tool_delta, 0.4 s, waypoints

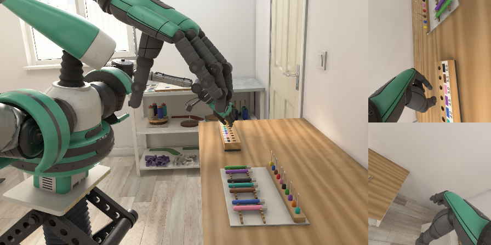R -13 87 410, 0 100 0, 97 0 -26, 96, tips 15 -12 123, 21 106 124, 4 106 125, -13 107 122, -28 104 102. L 171 422 1398, 32 81 50, -70 -15 69, 8, tips 15 -31 124, 16 -64 126, 6 -43 74, -10 -40 66, -21 -39 60. Base. Camera 522, -1 28 96, 100 5 0

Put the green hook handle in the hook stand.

R500500500 L543438454511540532501t500500500i500500500m500500500r500500499l501500500 B500500500
